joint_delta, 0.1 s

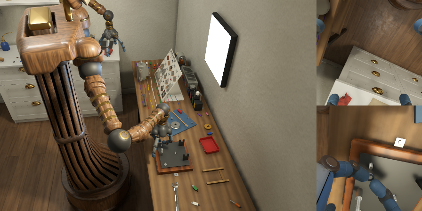R joints 88 75 -117 126 61 -78 88, 442 -412 902, 0 0 -100, 73 -69 0, 8, tips 0 -13 162, 121 0 174, 0 15 162, -121 0 175. L joints 107 124 -111 139 100 -52 83, 329 528 1127, 0 0 -100, -49 -87 0, 195, tips 0 110 179, 110 0 179, 0 -110 179, -110 0 179. Torso joints 447. Base. Camera 18 -1461 2166, 27 72 -64, 94 -33 2

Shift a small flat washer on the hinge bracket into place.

R498498498497498500500492t500503498i500500500m500496498r500500500 B500500500
